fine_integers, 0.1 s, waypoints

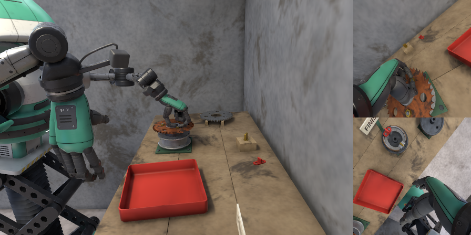R 451 -336 1046, 1 74 -67, -1 -67 -74, 96, tips 15 -12 123, 21 106 124, 4 106 125, -13 107 122, -28 104 102. L 568 96 910, 0 -1 -100, -100 0 0, 2, tips 18 -34 106, 18 -58 109, 6 -44 64, -10 -41 57, -21 -41 52. Base. Camera 654 -775 1249, -10 94 -32, 99 8 -7
45100,-33565,104554,-23023,137,-19,9600,1498,-1210,12305,2111,10569,12423,396,10636,12531,-1253,10674,12161,-2815,10439,10221,56754,9569,90975,22200,-22097,80,200,1761,-3427,10560,1813,-5836,10868,630,-4418,6389,-967,-4097,5732,-2148,-4118,5192,0,0,0

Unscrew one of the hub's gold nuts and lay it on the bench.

45189,-33673,104510,-22988,189,-76,9600,1492,-1201,12307,2112,10562,12425,393,10631,12533,-1256,10666,12164,-2816,10434,10224,56592,9479,90742,27372,-15403,31,0,1823,-4038,10320,1936,-4967,10432,630,-4495,6266,-1048,-4164,5593,-2130,-4184,5051,-8,5,-3
